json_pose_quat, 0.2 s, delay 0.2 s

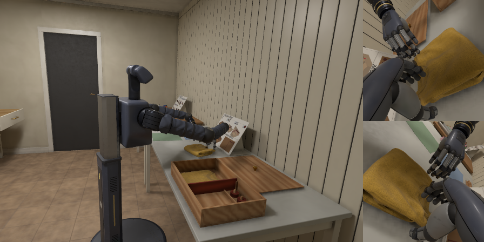R 656 -57 73, 9 13 -99, 4 99 14, 64, tips 14 7 125, 21 86 125, 4 86 126, -12 87 122, -28 89 109. L 655 119 74, 9 -14 -99, -3 99 -15, 64, tips 15 -7 124, 21 -86 125, 4 -86 125, -13 -87 121, -27 -89 109. Base. Camera -450 -1250 605, 55 81 -21, 83 -56 4
{"right": {"position": [0.656, -0.057, 0.073], "rotation": [0.045, 0.022, 0.996, 0.067], "gripper": 0.064, "thumb": [0.014, 0.007, 0.125], "index": [0.021, 0.086, 0.125], "middle": [0.004, 0.086, 0.126], "ring": [-0.012, 0.087, 0.122], "little": [-0.028, 0.089, 0.109]}, "left": {"position": [0.655, 0.119, 0.074], "rotation": [0.045, -0.020, 0.996, -0.073], "gripper": 0.064, "thumb": [0.015, -0.007, 0.124], "index": [0.021, -0.086, 0.125], "middle": [0.004, -0.086, 0.125], "ring": [-0.013, -0.087, 0.121], "little": [-0.027, -0.089, 0.109]}, "base": [0.000, 0.000, 0.000]}

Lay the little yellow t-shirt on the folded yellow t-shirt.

{"right": {"position": [0.658, -0.054, 0.048], "rotation": [0.044, 0.022, 0.997, 0.063], "gripper": 0.065, "thumb": [0.015, 0.006, 0.124], "ring": [-0.012, 0.087, 0.121], "little": [-0.027, 0.089, 0.109]}, "left": {"position": [0.658, 0.115, 0.049], "rotation": [0.046, -0.021, 0.996, -0.073], "middle": [0.004, -0.087, 0.125], "ring": [-0.013, -0.087, 0.122]}}
